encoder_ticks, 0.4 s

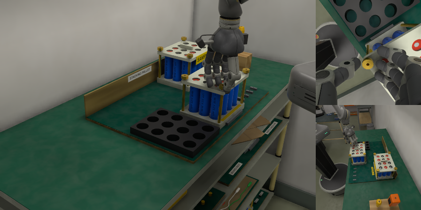R joints -71 28 -53 134 30 41 -13, 406 146 175, 0 0 -100, 98 -19 0, 31, tips 0 -28 176, 30 26 178, 0 26 178, -30 26 178. Torso joints 838. Base. Camera -393 843 623, 77 -45 -45, -50 -87 2
1239,2362,1442,3577,2388,2511,1898,31,0,-28,176,30,26,178,0,26,178,-30,26,178,838,0,0,2048

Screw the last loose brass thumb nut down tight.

1376,2301,1600,3577,2262,2456,1421,30,0,-29,175,30,26,178,0,26,177,-30,25,178,838,0,0,2048
